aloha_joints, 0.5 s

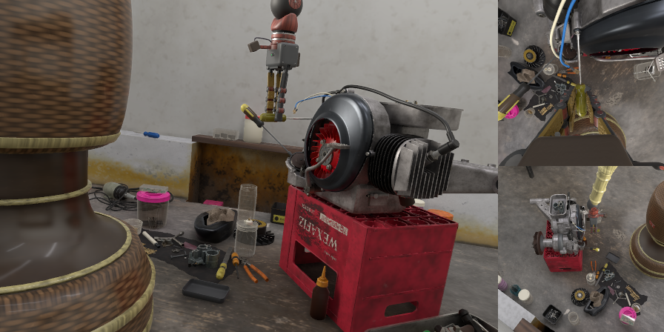R joints 21 56 -1 109 0 15 5, 552 -199 504, 2 -1 -100, -44 -90 0, 20. Torso joints 19. Camera -237 -807 538, 74 65 -18, 67 -74 10
[0.365, 0.977, -0.015, 1.894, 0.006, 0.260, 0.087, 0.15, 0.019]

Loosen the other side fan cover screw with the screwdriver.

[0.320, 0.984, -0.016, 1.870, -0.276, 0.316, 0.397, 0.00, 0.019]
